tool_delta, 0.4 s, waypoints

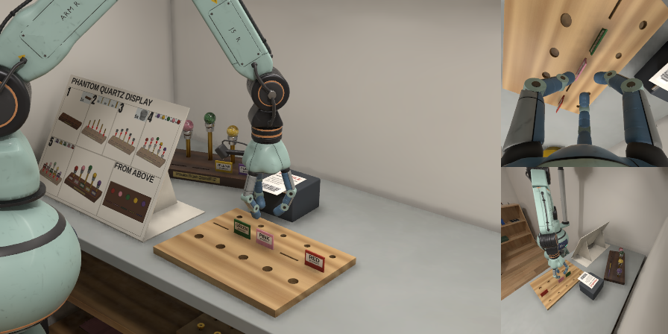R 35 584 1200, 0 100 1, 68 -1 74, 34, tips 0 -25 147, 22 13 146, -21 12 146. Base. Camera 683, 0 38 92, 100 -1 0

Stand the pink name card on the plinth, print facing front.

R494497555500499500499t500500500i499499500m500500500 B500500500
